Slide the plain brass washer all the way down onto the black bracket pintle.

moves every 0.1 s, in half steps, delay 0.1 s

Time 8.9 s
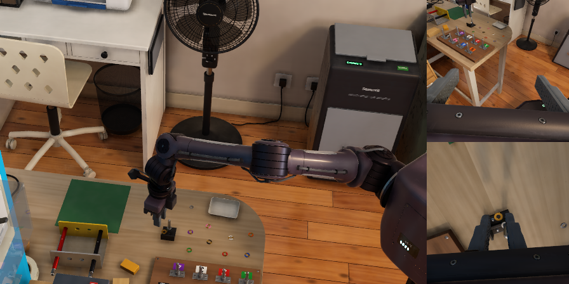C544 R483883560499600500539500592021e553789537 L608832442454540579588504548110e714826393

R504528499500500500500
R504520499
R504510501
hold
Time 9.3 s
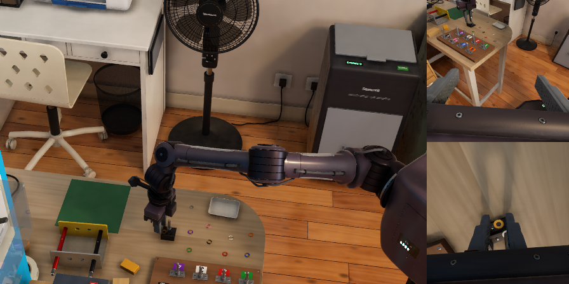C544 R483890560500600501540500592021e552793537 L608832442454540580588504548110e714826393

hold
hold
R506500498
R509504495
R509508495
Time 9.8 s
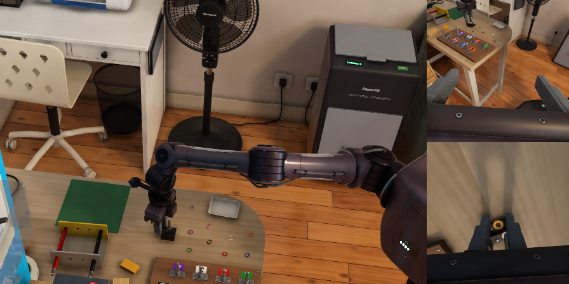C544 R483891560499600500540500592021e552793536 L608832442454540580588504548110e714826393

R508508498
R504504501
R502500501
R502500501500500500497
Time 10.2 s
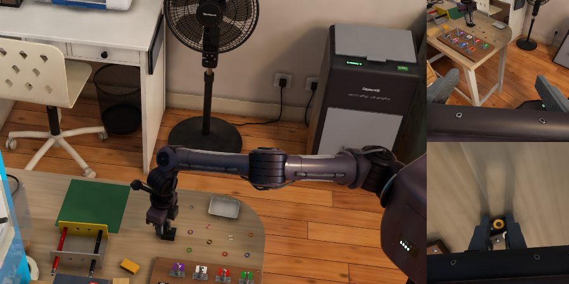C544 R485892559499600500540500592021e552794535 L608832442454540580588504548110e714826393

hold
hold
hold
hold
R502500499500500500494
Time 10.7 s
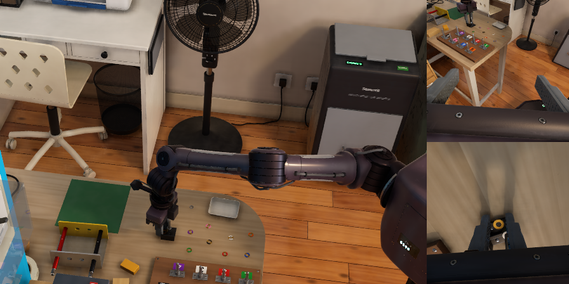C544 R484892559499600500540500592018e552794535 L608832442454540580588504548110e714826393

hold
hold
hold
R502494501500500500495
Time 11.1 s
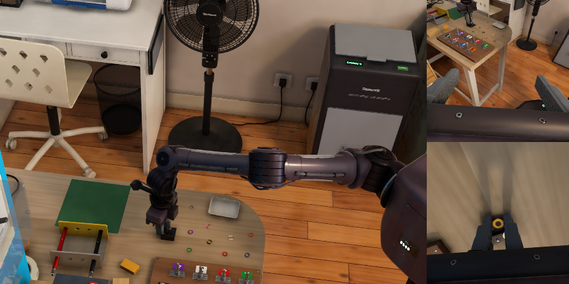C544 R484892559500600500540500592015e552794535 L608832442454540580588504548110e714826393

R501488502
R498476501
R496466501
R498454501
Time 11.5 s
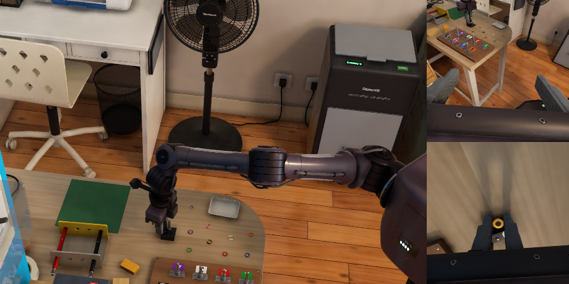C544 R484890559500600500540500592015e552793536 L608832442455540580588504548110e714826393

R502448501
R509450502
R515456502
R524474503
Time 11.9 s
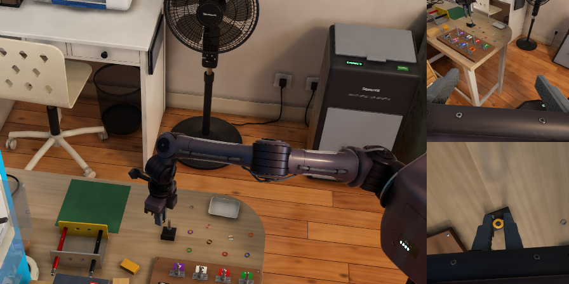C544 R484880560499600500540500592015e553787536 L608832442454540580588504548110e714826393

R529492506
R520506505
R509508502
R504506501
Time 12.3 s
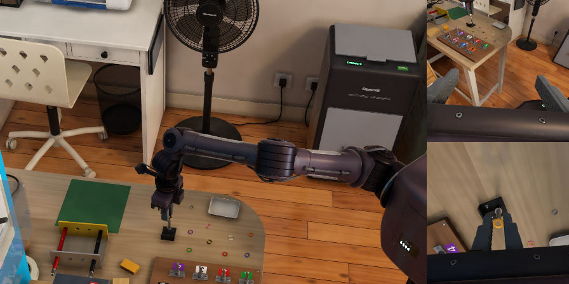C544 R488877560499600500540500592015e555784532 L608832442454540580588504548110e714826393

hold
hold
hold
R502502501
R502508499
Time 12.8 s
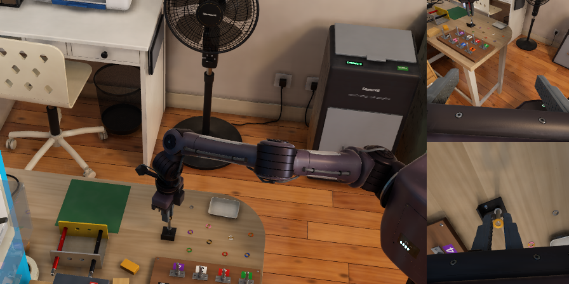C544 R489878561500600500540500592015e555784532 L608832442454540580588504548110e714826393

R502510499
R502508501
R502508501
R504508501
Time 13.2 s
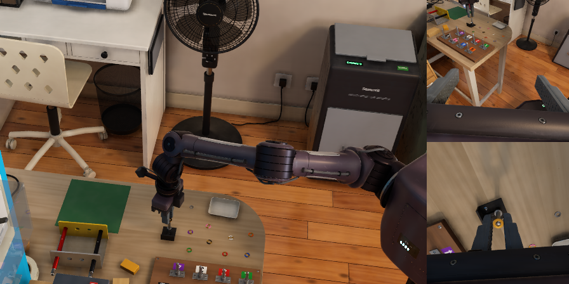C544 R488880561500600500540500592015e555786532 L608832442454540580588504548110e714826393

R502510501
R502514501
R502518501
R502520501
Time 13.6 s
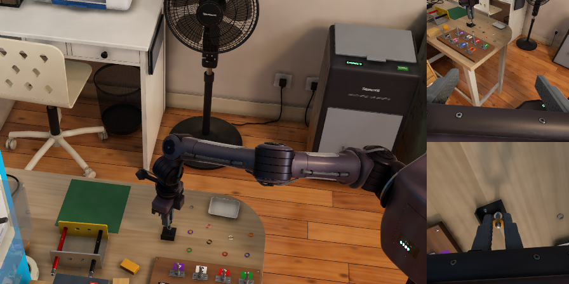C544 R489883560500600500540500592015e554787532 L608832442454540580588504548110e714826393

R502520501
R502516499
R502512499501500502500
R502508499
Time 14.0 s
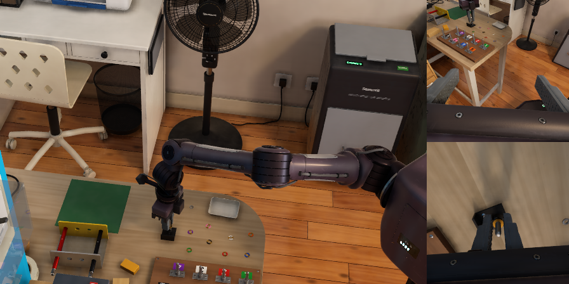C544 R489888560500600500540500592015e553790532 L608832442454540580588504548110e714826393

hold
R502500501
hold
hold
R502500501500500500510
R502500501500500500509
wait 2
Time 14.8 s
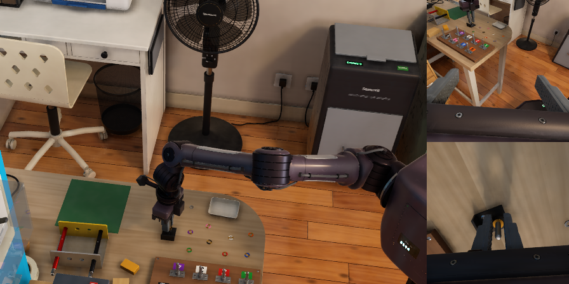C544 R489889560499600500540500592015e553791532 L608832442454540580588504548110e714826393

hold
hold
R504494499
R504486499
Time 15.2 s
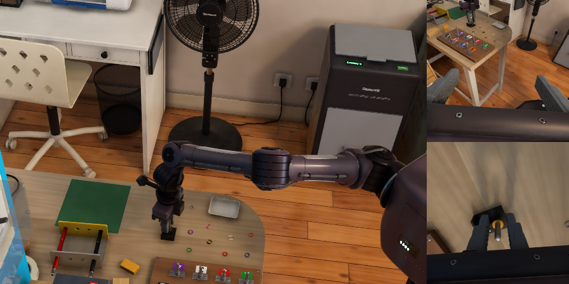C544 R489889561499600500540500592024e553791532 L608832442454540580588504548110e714826393

R502474499
R502460501
R502448501
R504436499
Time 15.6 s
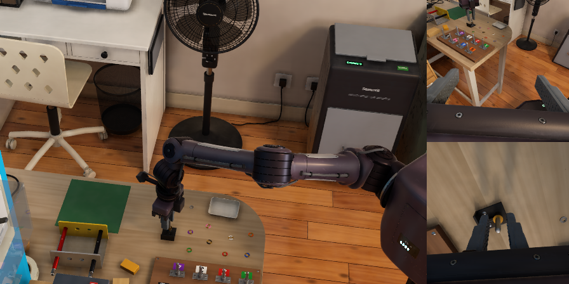C544 R489884561499600501540500592024e554788531 L608832442454540580588504548110e714826393

R504434499
R504442499
R502456501
R502472499
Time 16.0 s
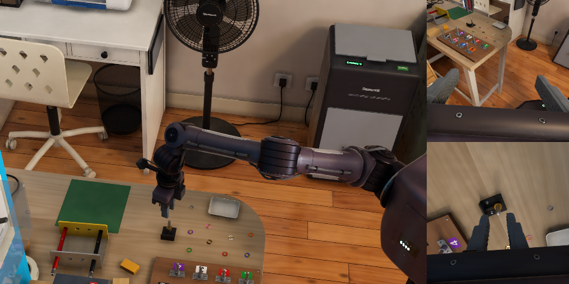C544 R489871560499600500540500592024e557780531 L608832442454540580588504548110e714826393

R502484499
hold
hold
hold
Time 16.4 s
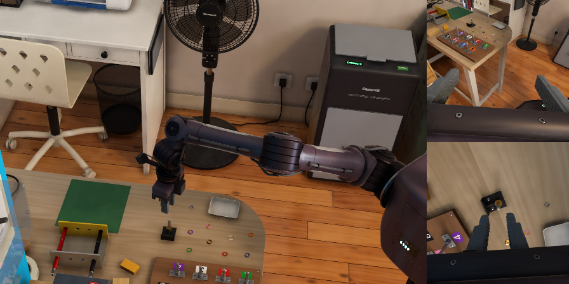C544 R489867560499600500540500592024e558778532 L608832442454540580588504548110e714826393

R502498501
hold
hold
hold
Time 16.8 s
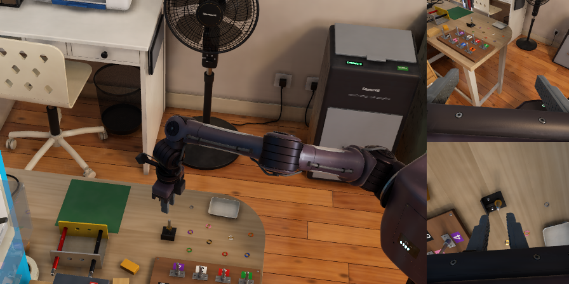C544 R489867560499600500540500592024e558778532 L608832442454540580588504548110e714826393

hold
hold
hold
hold
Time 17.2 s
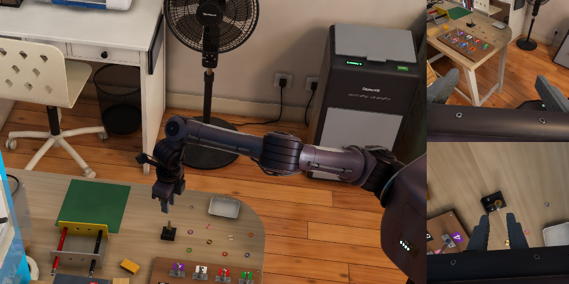C544 R489867560499600500540500592024e558778532 L608832442454540580588504548110e714826393

done
